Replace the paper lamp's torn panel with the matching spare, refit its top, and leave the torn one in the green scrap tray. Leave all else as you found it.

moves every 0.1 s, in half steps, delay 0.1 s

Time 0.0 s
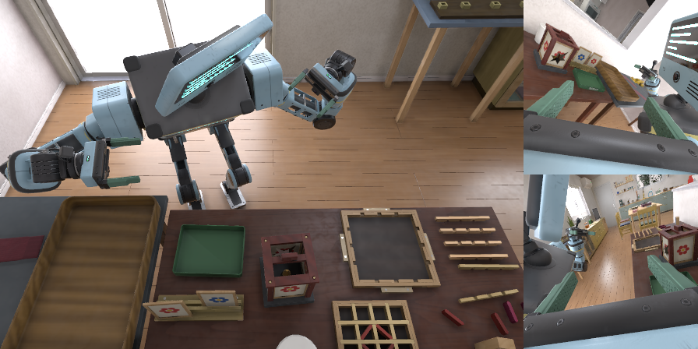C554 R418661380598508518517509402110e308700400 L529665436438507422428457554110e561735497

hold
R500496500 L500496500
R498486501e501488502 L498486501e498484513
R500472503e503476503 L500472503e496468522
R498462504e501464504 L498462504499500498500e494458524
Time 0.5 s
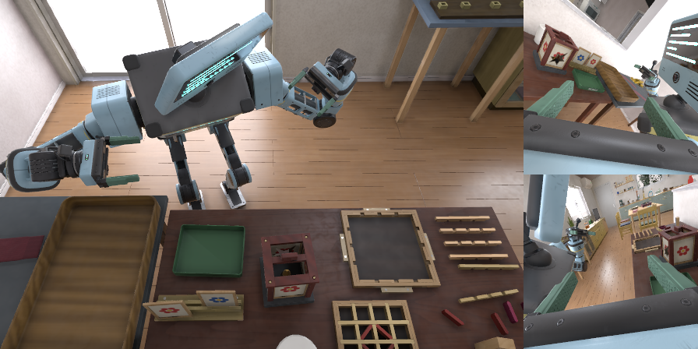C554 R418659380598508518517509402110e308699400 L529663436438507422428457554110e562734498

R500454503e498454504 L500454503e497450521
R500444500499500498500e500444503 L500444500e503440521
R500446500e500444503 L500446500e500442518
R500456500e501454504 L500456500e495452515
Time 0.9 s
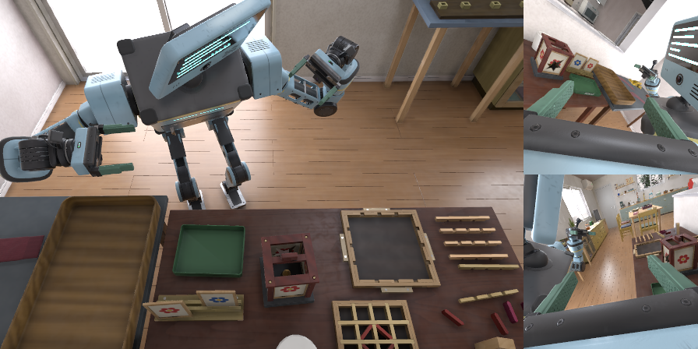C554 R418650380598508518518508402110e308689401 L529653436438507422428458554110e562722502

R500460500e503458503 L502460499e493456514
R499458498e501458502 L502460499e495456512
R499458498e503458500 L500458500e496456511
R502460499e503462500 L500458500e496456511
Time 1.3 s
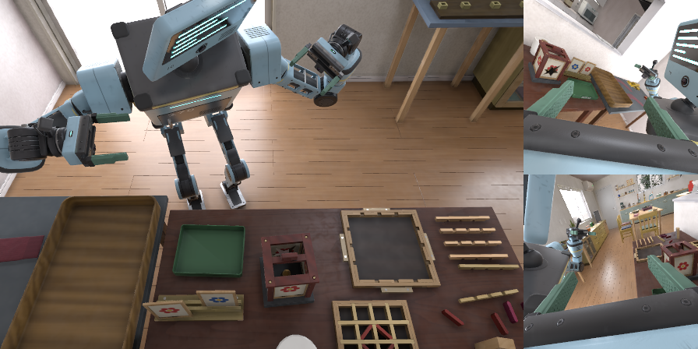C554 R418640380598508518518508402110e308679402 L529644436438507422428457554110e561712505

R502460499e504462499 L502458499e496456511
R502458499e504462499 L502458499e498454513
R500458500e504462499 L499458498e498454513
R499458498e504462499 L499458498e499454511
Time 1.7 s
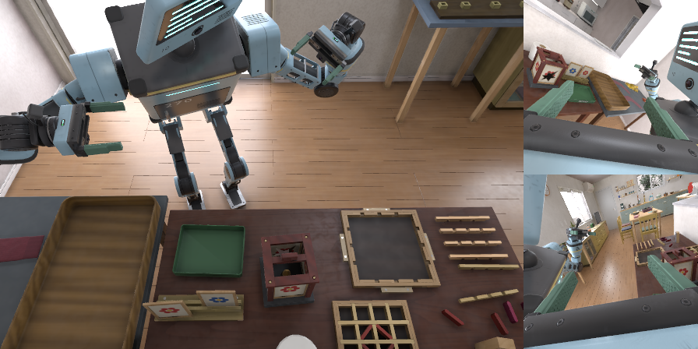C554 R418630380598507518518508402110e309671402 L529633436438507422428457554110e560701508

R500460497e506464498 L502460499e499454511
R502460499501500502500e507466496 L502460499e499456511
R502466499e506470500 L502466499e495460512
R500478497e504478502 L502476499501500502500e492470512
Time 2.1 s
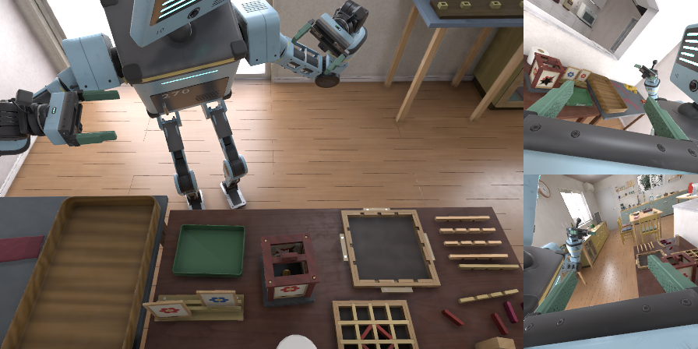C554 R418621380598508518518508402110e310663401 L529624436438507422428458554110e560691510

R500490497e504492502 Le495484510
Re502502499 L499498498
hold
hold
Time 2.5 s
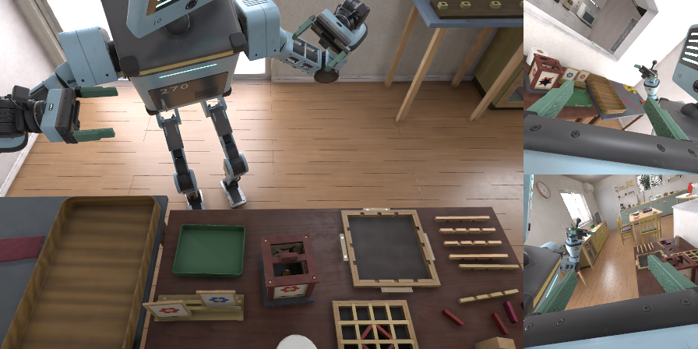C554 R418619379598508518518508402110e311660401 L529623436438507422428457554110e559687512

hold
hold
B502502499
B506507496
B511514492
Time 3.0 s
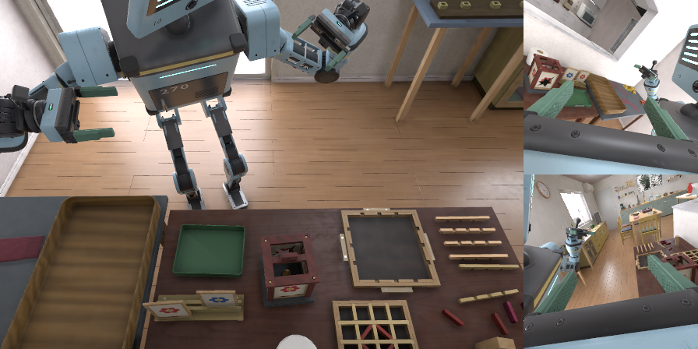C554 R418619379598508518517508402110e311660401 L529622436437507422428457554110e560687512

B515520488
B520525484
B523529482
B526532480
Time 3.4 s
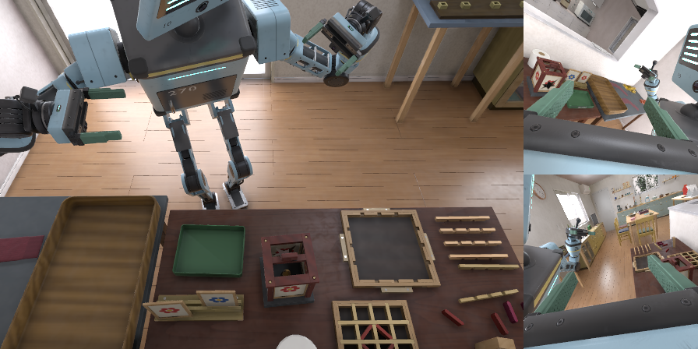C554 R424619377599508515514508401110e317660402 L537622429435507424430457556110e570687504

B527534479
B528535479
B527534479
R500500500 B526531480
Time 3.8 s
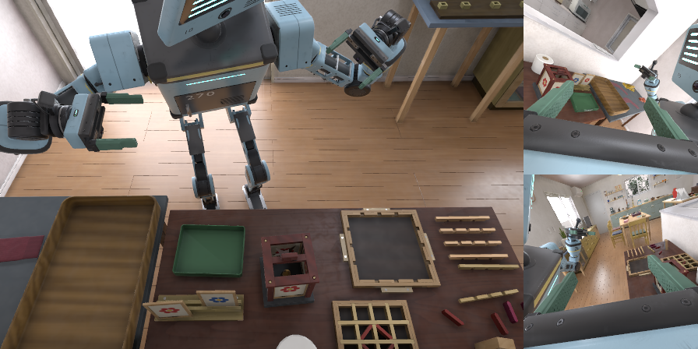C554 R434619371599508509508508401110e330660403 L550622417430507429433457561110e588687490

B523528482
B519524485
B515519489
L499498502 B510513492
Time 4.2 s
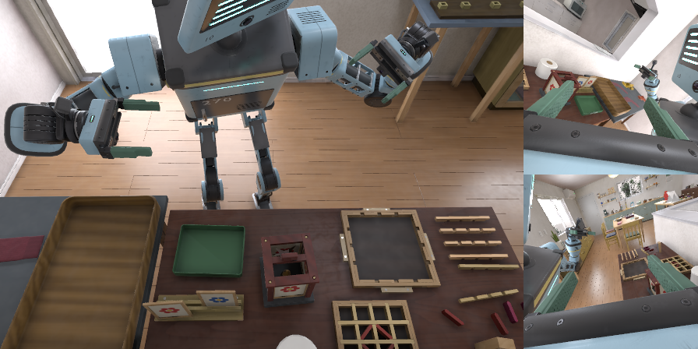C554 R443619366600508503503508400110e340660404 L562623405427507433437457564110e603687476

B505506496
hold
hold
hold
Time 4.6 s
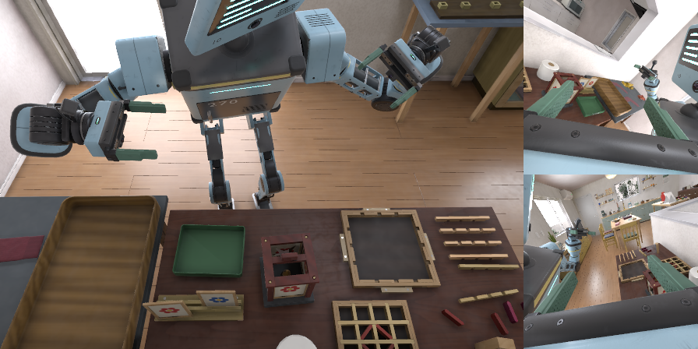C554 R446619364600508502501508400110e343660403 L565622401425507434438457565110e607687472

hold
hold
hold
hold
E490502
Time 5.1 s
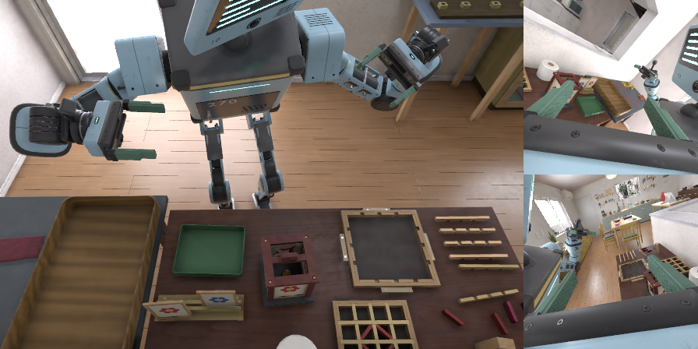C554 R445619364600508502501508400110e343660403 L564622401426507434438457565110e607687472

E466508
E432515
E400523
E379527
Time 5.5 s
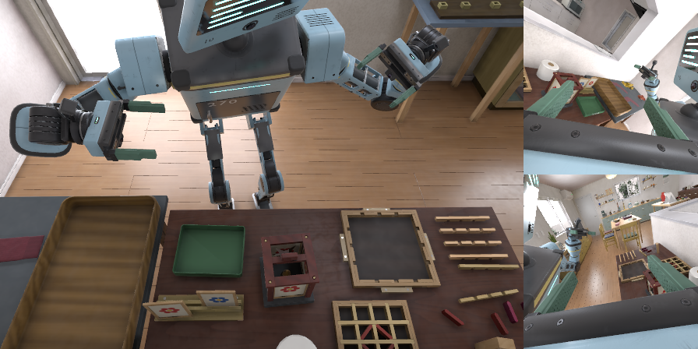C554 R445619364600508502501508400110e343660403 L564622401426507434438457565110e607687472

E375528
E388525
E417519
hold
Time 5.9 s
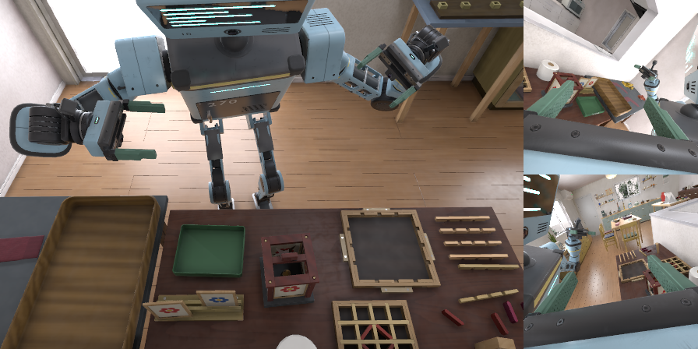C554 R445619364600508502501508400110e343660403 L564622401426507434438457565110e607687472

hold
hold
hold
hold
hold
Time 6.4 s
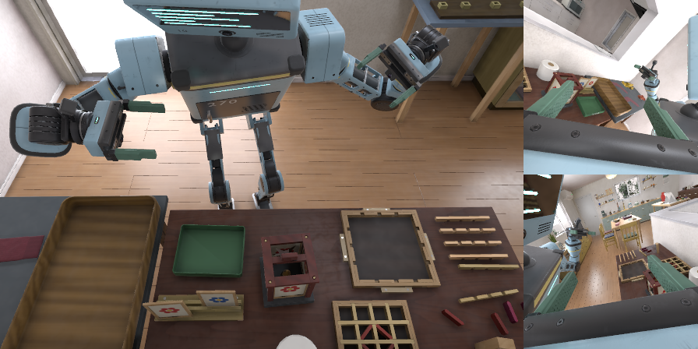C554 R445619364600508502501508400110e343660403 L564622401426507434438457565110e607687472

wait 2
L500500498
L501502494502500502500
L503506490504500504500e497504490
L504508483505500506500e494510483
L504508477507500505500e496508478
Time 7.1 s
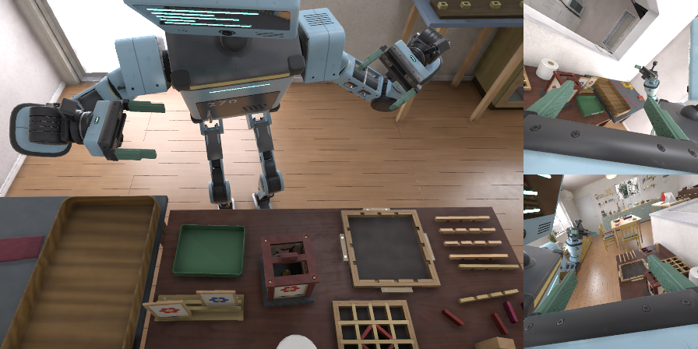C554 R445619364600508502501508400110e343660403 L565623400425507434439454564110e607687471

L503512474509500505500e497506476
L501514468511500507500e495508472
L500518462511502509500e493510469
L497520456513502509500e492508465
